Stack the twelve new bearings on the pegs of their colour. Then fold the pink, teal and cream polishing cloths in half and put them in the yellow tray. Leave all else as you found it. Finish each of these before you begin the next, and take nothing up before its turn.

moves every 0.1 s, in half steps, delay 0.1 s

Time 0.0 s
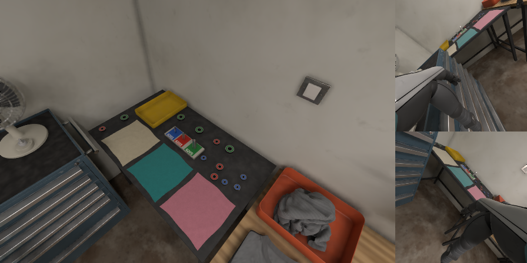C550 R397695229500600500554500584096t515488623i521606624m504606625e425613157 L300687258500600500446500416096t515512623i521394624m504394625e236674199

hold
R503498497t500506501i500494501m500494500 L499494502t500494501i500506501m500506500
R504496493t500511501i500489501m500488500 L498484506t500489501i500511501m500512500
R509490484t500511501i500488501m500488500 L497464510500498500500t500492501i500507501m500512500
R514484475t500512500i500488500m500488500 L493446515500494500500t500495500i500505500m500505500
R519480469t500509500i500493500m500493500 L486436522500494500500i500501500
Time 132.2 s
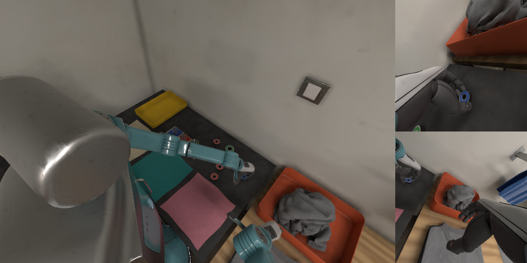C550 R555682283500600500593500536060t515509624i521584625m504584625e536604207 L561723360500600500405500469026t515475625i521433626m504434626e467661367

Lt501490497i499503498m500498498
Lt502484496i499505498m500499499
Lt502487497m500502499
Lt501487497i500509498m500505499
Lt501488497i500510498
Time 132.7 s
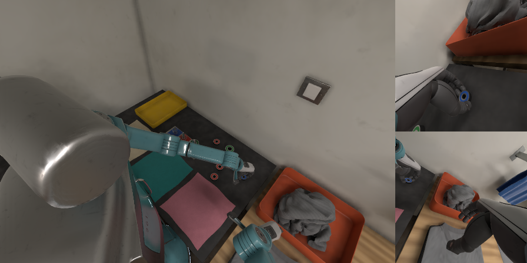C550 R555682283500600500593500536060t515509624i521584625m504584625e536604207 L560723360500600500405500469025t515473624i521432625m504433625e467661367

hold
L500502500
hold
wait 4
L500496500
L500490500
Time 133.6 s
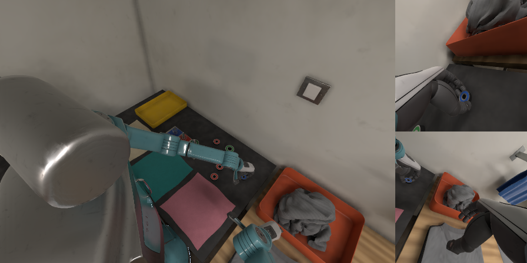C550 R555682283500600500593500536060t515509624i521584625m504584625e536604207 L560723360500600500405500469025t515473624i521433625m504434625e467661367

L500478500
L500464500
L500450500
L500440500
L500430500
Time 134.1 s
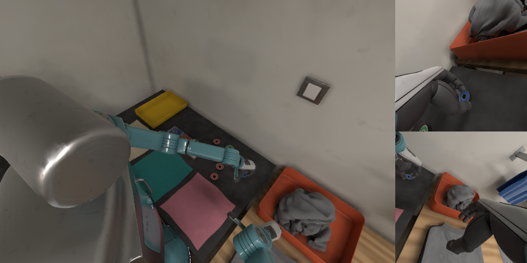C550 R555682283500600500593500536060t515509624i521584625m504584625e536604207 L560716360500600500405500469025t515473624i521433626m504434625e466660369

L499426502
L491428508
L480434517e488486535
L462454528500496500500e473492540
L449474538500490500500e459502541
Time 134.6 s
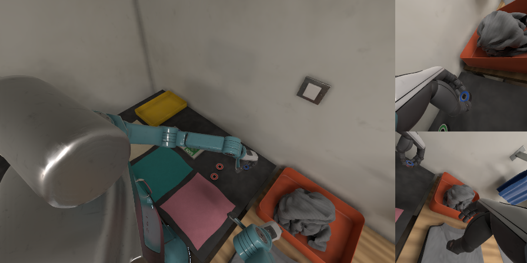C550 R555682283500600500593500536060t515509624i521584625m504584625e536604207 L558697362500600500405500469025t515473624i521433626m504434625e465657376

L441490544500488500500
L440498546499490502500
L440500546499492502500
L440500546500492500500
L440500546502492501500
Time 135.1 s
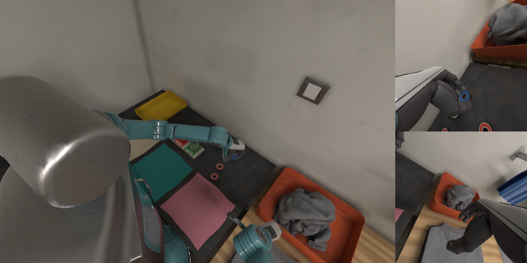C550 R555682283500600500593500536060t515509624i521584625m504584625e536604207 L542694375501600500408501460025t515473624i521433626m504434625e448659388

L440500546500490503500
L440502546499490502500
L440502546500492500500
L440500546500492500500
L440500546500490500500
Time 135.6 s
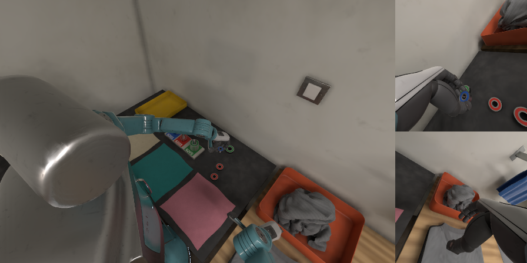C550 R555682283500600500593500536060t515509624i521584625m504584625e536604207 L527694386501600500412500453025t515473624i521433626m504434625e435658395

L440500546500490500500
L441500544499492502500e438470529
L440500546500492503500
L440500546500490500500
L438500544500490500500
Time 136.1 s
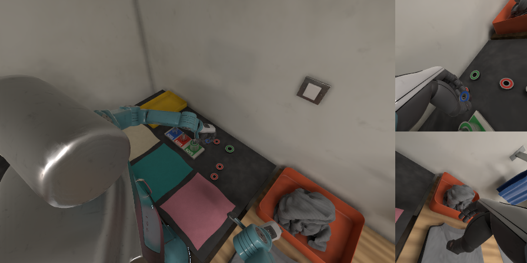C550 R555682283500600500593500536060t515509624i521584625m504584625e536604207 L511694398500600500416500446025t515473624i521433626m504434625e419652402

L438500544500492500500
L438502547500492500500
L440502546499490502500
L440500546500490503500
L440500546502492501500
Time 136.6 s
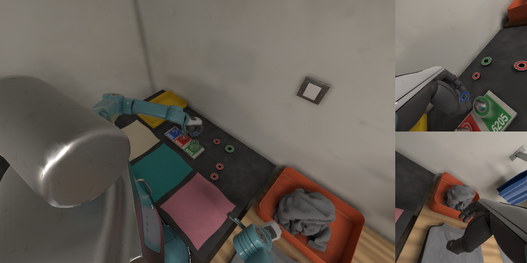C550 R555682283500600500593500536060t515509624i521584625m504584625e536604207 L495694411501600500421500439025t515473624i521433626m504434625e403639408

L438500547500492500500e469388524
L440500546500490500500e499348528
L444498544500490500500e536330526
L441498547500492500500e533362507
L439500543499492502500e517412496
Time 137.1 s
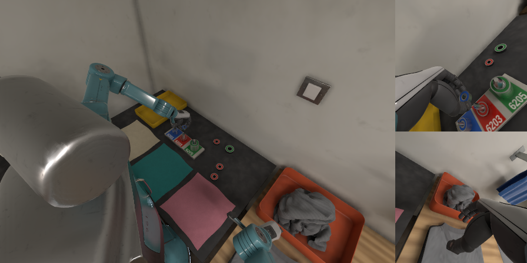C550 R555682283500600500593500536060t515509624i521584625m504584625e536604207 L479694423501600500426501433025t515473624i521433626m504434625e400606414

L438500547499488502500e499448492
L449518538e495486496
L465536525502496501500
L482542511
L496538505
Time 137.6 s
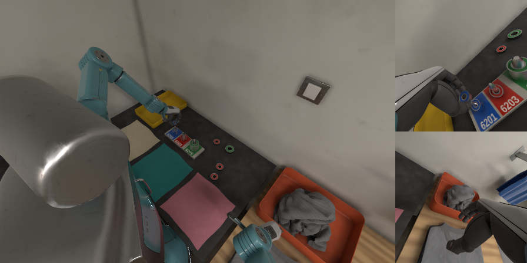C550 R555682283500600500593500536060t515509624i521584625m504584625e536604207 L465698433500600500430500428025t515473624i521433626m504434625e401595413

L500528500
L500516500
L500508500
hold
hold
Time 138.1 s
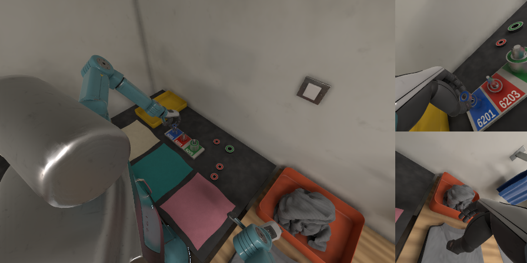C550 R555682283500600500593500536060t515509624i521584625m504584625e536604207 L465704434500600500431500428025t515473624i521433626m504434625e399602413

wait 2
L500500500
L502504501498500499500
L502508501
L500510500
L500510500
L500510500
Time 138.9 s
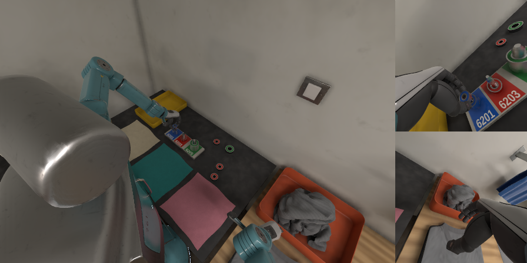C550 R555682283500600500593500536060t515509624i521584625m504584625e536604207 L465706434500600499431500428025t515473624i521433626m504434625e399604413

L500510500
L500512500
L500512500t502488497i499510497m501504498
L501510498
L501510498
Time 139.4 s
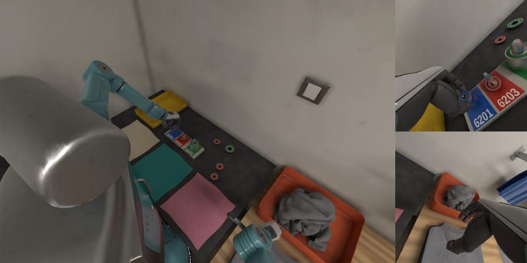C550 R555682283500600500593500536060t515509624i521584625m504584625e536604207 L465709434500600500431500428025t515473624i521433625m504434625e398608413

L500508500
L500506500
hold
L500502500
hold
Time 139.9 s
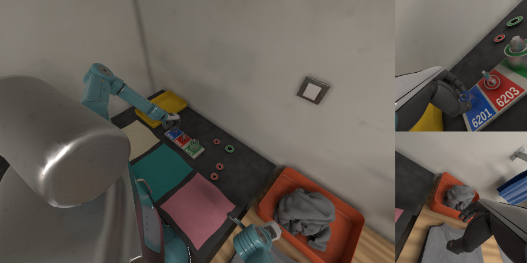C550 R555682283500600500593500536060t515509624i521584625m504584625e536604207 L465711434500600500431500428025t516473624i521433625m504434624e397610413

hold
hold
Lt501494499i500505499m500502500
Lt499500500i500501500m500501500
Lt500501500i500499500m500499500
Lt500501500i500498500m500498500
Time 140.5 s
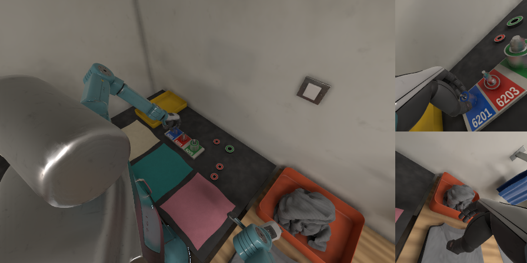C550 R555682283500600500593500536060t515509624i521584625m504584625e536604207 L465711434500600500431500428027t515475624i521432626m504434625e397610413

Lt500502500i500498500m500497500
Lt500502500i500497500m500497500
Lt500505500i500496500m500495500
Li500496500
Lm500497501
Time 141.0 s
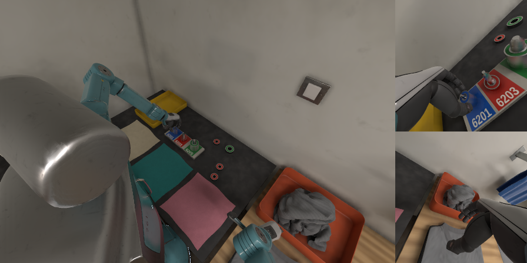C550 R555682283500600500593500536060t515509624i521584625m504584625e536604207 L465711434500600500431500428035t515478624i521428626m504429625e397610413

Lm500498501
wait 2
L500488500
L501472498
L501444498
L504424495
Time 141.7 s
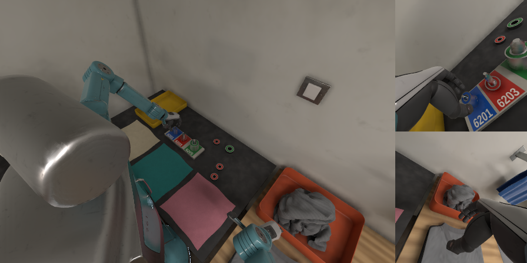C550 R555682283500600500593500536060t515509624i521584625m504584625e536604207 L465708434500600500431500428040t515480624i521426626m504426626e398607413

L513426482500504500500
L523442470500506500500
L517468477
L508488491e498498499
Le490512499
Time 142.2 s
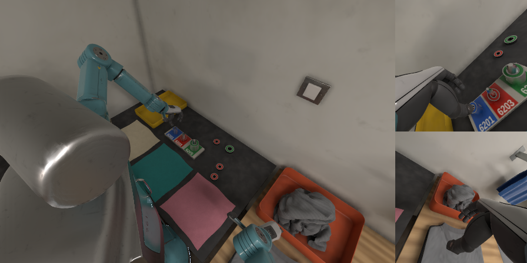C550 R555682283500600500593500536060t515509624i521584625m504584625e536604207 L468692429500600500429500430040t515480624i521426626m504426626e401591412

L513500485500508500500t500506500i500494500m500494500
L534498458500518500500t500507500i500493500m500493500
L549498437500524500500t500506500
L556500429500526500500
L556502429500524500500
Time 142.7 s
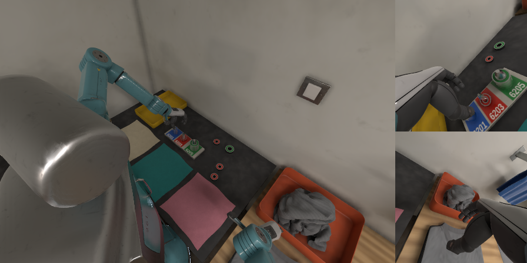C550 R555682283500600500593500536060t515509624i521584625m504584625e536604207 L475692422500600500422500438052t515486624i521420626m504420626e400596413

L557502430500522500500
L556502432500522500500e486646483
L556500429500524500500
L560500427500526500500
L558500426500526500500
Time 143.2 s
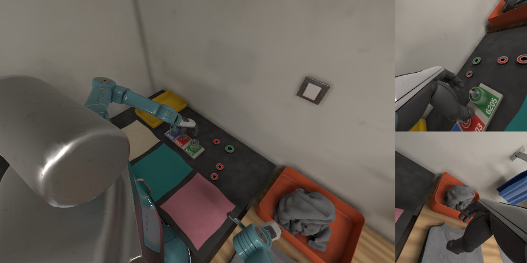C550 R555682283500600500593500536060t515509624i521584625m504584625e536604207 L489692403500600500410500456053t515487624i521419626m504419626e398627411

L557500428501524498500
L557500428500524497500
L557502430498524499500
L557502430500522500500
L556500429500522500500
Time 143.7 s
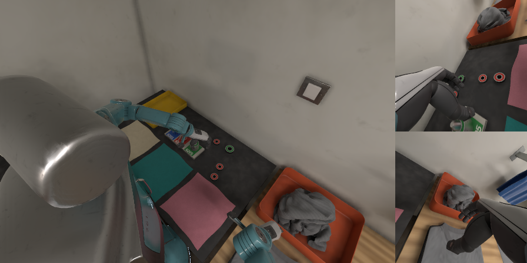C550 R555682283500600500593500536060t515509624i521584625m504584625e536604207 L506692381500600500402500480053t515487624i521419626m504419626e416651403

L557500428500524500500
L553506432500524500500
L547514440500524500500
L536536455498518499500
L526564470498508499500
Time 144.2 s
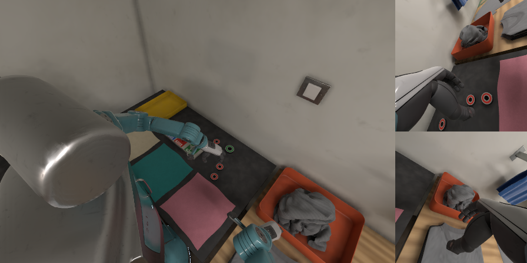C550 R555682283500600500593500536060t515509624i521584625m504584625e536604207 L519694363500600500400500501053t515487624i521419626m504419626e431659395

L512582484
L504588493
L500576500
L500552500
L500526500
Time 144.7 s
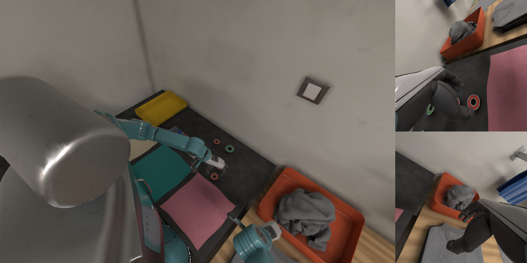C550 R555682283500600500593500536060t515509624i521584625m504584625e536604207 L522713360500600500400500503053t515487624i521419626m504419626e431664389

hold
hold
hold
hold
L499506502
L497512500
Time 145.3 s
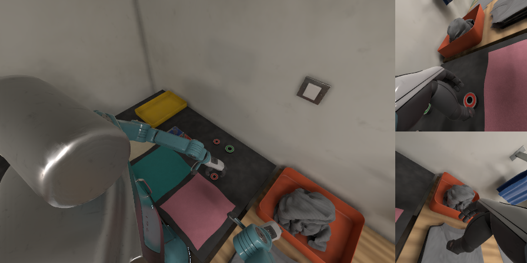C550 R555682283500600500593500536060t515509624i521584625m504584625e536604207 L522717360500600500400500503053t515487624i521419626m504419626e430665388

L498518499
L500520500
L500518500
L500516500
L500512500
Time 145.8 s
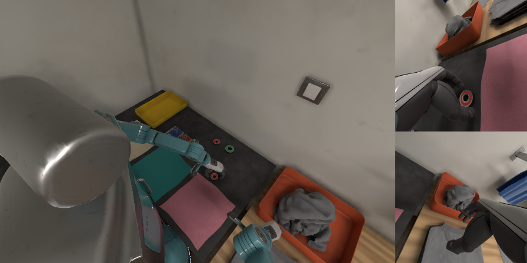C550 R555682283500600500593500536060t515509624i521584625m504584625e536604207 L522721360500600500400500503053t515487624i521419626m504419626e430666387

L500508500
L500506500
hold
hold
Lt500496500i500503500m500503500
Lt500491500i500508500m500509500
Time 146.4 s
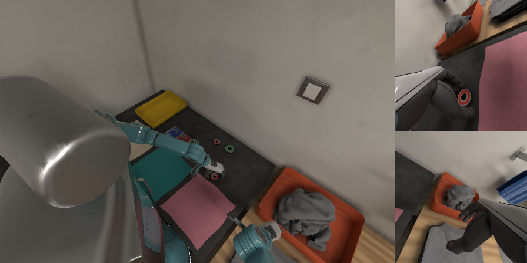C550 R555682283500600500593500536060t515509624i521584625m504584625e536604207 L522723360500600500400500503053t515487624i521419626m504419626e430667387

Lt500488500i500512500m500512500
Lt500489500i500513500m500513500
Lt500497500i500505500m500504500
Lt500496499i500503499m500500499
Lt501488497i499506498m500501498
Lt501483496i499509497m500503498
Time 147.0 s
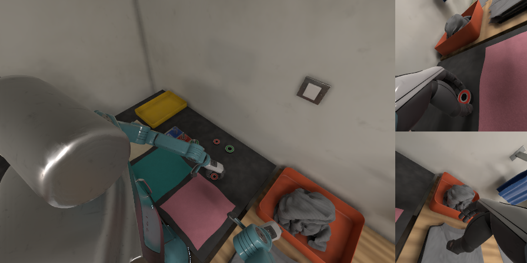C550 R555682283500600500593500536060t515509624i521584625m504584625e536604207 L522723360500600500400500503035t515479625i521429626m504430626e430667387

Lt501485496m500504498
Lt501486497i500511497m500507498
Lt501489498i500509498m500506499
L500500500
hold
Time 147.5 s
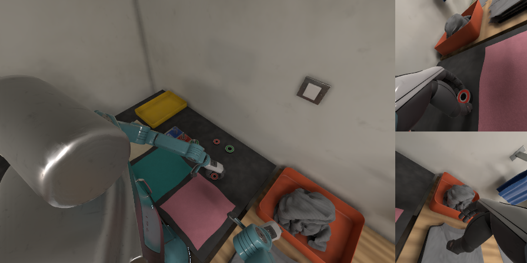C550 R555682283500600500593500536060t515509624i521584625m504584625e536604207 L522723360500600500400500503033t515477624i522429625m504429625e430667387

hold
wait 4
L500496500
L500488500
L500476500
L500464500e503486515
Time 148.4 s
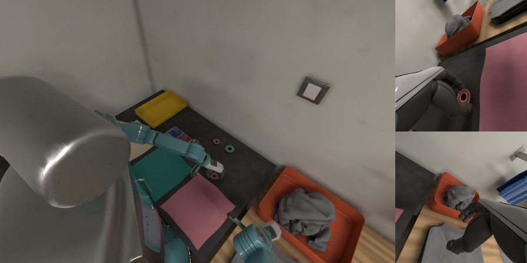C550 R555682283500600500593500536060t515509624i521584625m504584625e536604207 L522721360500600500400500503033t515478624i522430625m504430625e430667387

L500452500
L500442500t501486497i499509498
L500432500t502484497i499510498
L500426500t502483496i499512498m500506498
L495428509
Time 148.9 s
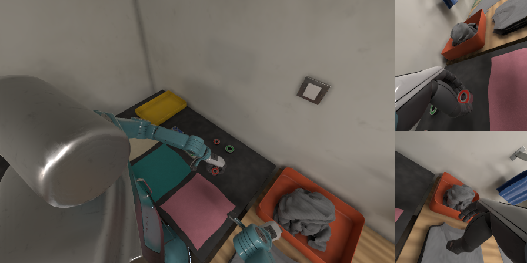C550 R555682283500600500593500536060t515509624i521584625m504584625e536604207 L522706360501600500400501503033t515478624i521430625m504430625e431663391

L487434518
L479452527500490500500
L474472533500478500500
L468488544500472500500
L463496552500470500500
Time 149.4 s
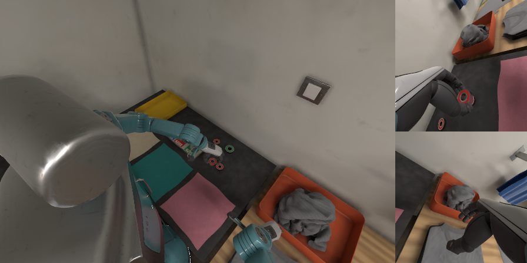C550 R555682283500600500593500536060t515509624i521584625m504584625e536604207 L517694367501600500400501492033t515478624i521430626m504430625e428658396

L458500559500468503500
L456500560499468502500
L456500560500468500500
L456500560500468500500
L456500560502470501500e456470517
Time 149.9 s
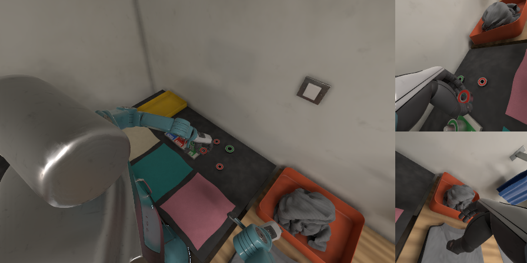C550 R555682283500600500593500536060t515509624i521584625m504584625e536604207 L506693383500600500407500464033t515478624i521430626m504430625e416654401

L456500560502470501500e459466517
L456500560500468500500e460466516
L456500560500468500500
L456500560502470501500
L456500560502470501500
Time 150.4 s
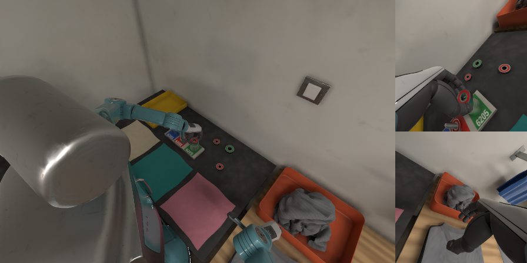C550 R555682283500600500593500536060t515509624i521584625m504584625e536604207 L494694399500600500421500439033t515478624i521430626m504430625e405645405

L456500560500468500500
L456500560500468500500
L456500560502468501500
L458502559502470501500t500483496m501506499
L467510545500476500500
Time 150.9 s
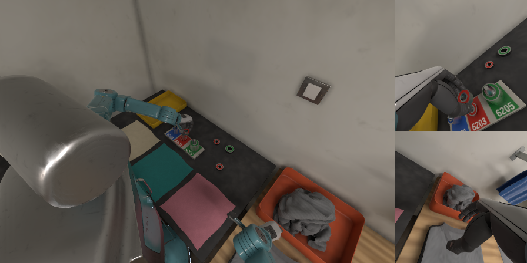C550 R555682283500600500593500536060t515509624i521584625m504584625e536604207 L483694415500600500442500419033t515478624i521430626m504430625e397635407

L477520530500484500500
L488530516
L496532507502498501500
L500526500
L501516498
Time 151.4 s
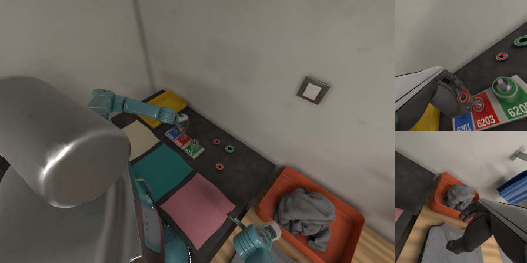C550 R555682283500600500593500536060t515509624i521584625m504584625e536604207 L479701421500600500450500413033t514477624i521430626m504430626e395636406

L500508500
hold
L498500499
Lt503483496
hold
hold
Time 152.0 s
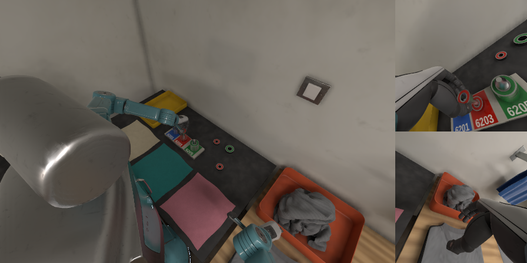C550 R555682283500600500593500536060t515509624i521584625m504584625e536604207 L479702421500600500450500413033t514477624i521430626m504430626e395637406

L500502500
L503504500
L503506500
L502510501
L500512500
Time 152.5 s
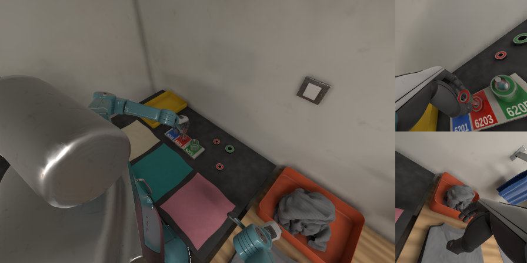C550 R555682283500600500593500536060t515509624i521584625m504584625e536604207 L479702421500600500450500413033t515478624i521430626m504430626e395638405

L500510500
L500510500
L500510500
L500512500
L500512500
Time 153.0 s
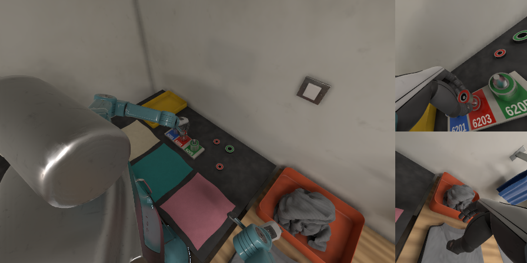C550 R555682283500600500593500536060t515509624i521584625m504584625e536604207 L479705421500600500450500413033t515477624i521430626m504430626e395640404

L500512500
L500510500
L501510498
L500510500
L500512500
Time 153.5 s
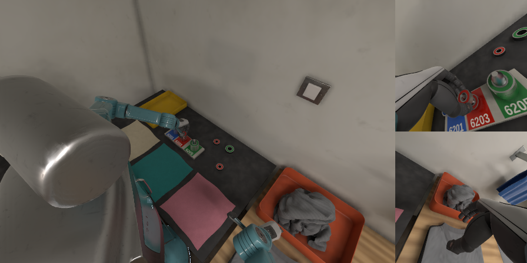C550 R555682283500600500593500536060t515509624i521584625m504584625e536604207 L479709421500600500450500413033t515477624i521430626m504430626e395643403

L500512500
L500510500
L500510500
L500512500
L500512500
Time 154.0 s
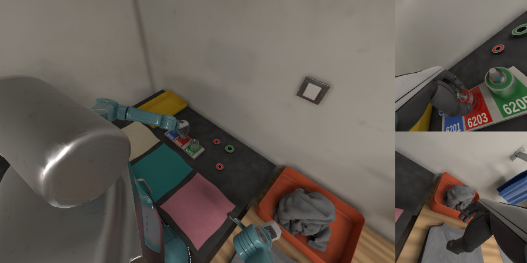C550 R555682283500600500593500536060t515509624i521584625m504584625e536604207 L479712421500600500450500413033t515478624i521430626m504430626e395644402

L500510500
L500510500t501488498i500508498m500504499
L500510500
L500508500
L501506498m500504498
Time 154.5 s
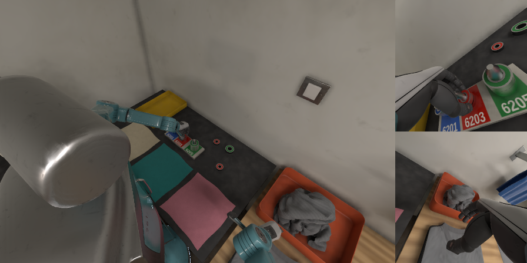C550 R555682283500600500593500536060t515509624i521584625m504584625e536604207 L479715421500600500450500413033t515478624i521430626m504430626e396646401

L501504498
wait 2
L500502500t501491498i499506498m500503499
Lt500497500i500502500m500501500
Lt500501500i500499500m500499500
Lt500501500i500499500m500499500
Lt500502500i500498500m500498500
Lt500502500i500498500m500497500
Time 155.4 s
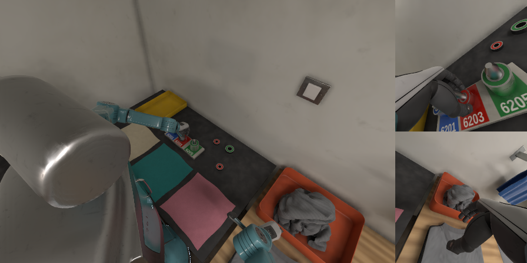C550 R555682283500600500593500536060t515509624i521584625m504584625e536604207 L479716421500600500450500413036t515480625i521428626m504428625e396647401

Lt500505500i500494500m500494500
Li500494500
Lm500496500
hold
hold
Lt501500500
